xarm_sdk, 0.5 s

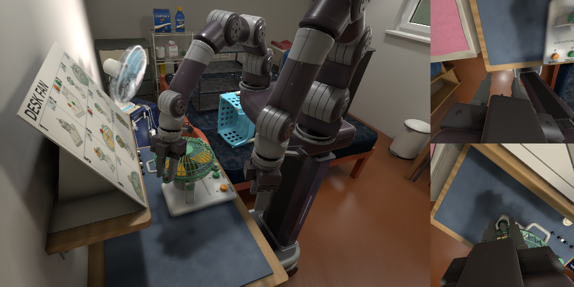R 513 100 235, 19 19 -97, 71 -70 0, 30. L 319 311 284, -1 0 -100, -31 -95 1, 45. Base. Camera 605 650 754, -34 -74 -58, -93 37 6
right.set_servo_cartesian([513.4, 99.7, 235.2, 179.9, -15.2, 45.4])
right.set_gripper_position(267)
left.set_servo_cartesian([318.9, 311.1, 283.5, 179.7, 0.3, -18.0])
left.set_gripper_position(405)
base.move(0.0, 0.0, 0.0)

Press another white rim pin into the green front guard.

right.set_servo_cartesian([503.4, 83.3, 280.6, 179.9, -14.1, 45.4])
left.set_servo_cartesian([319.5, 311.2, 283.1, 179.7, 0.4, -18.0])
base.move(-0.1, 0.0, 0.0)
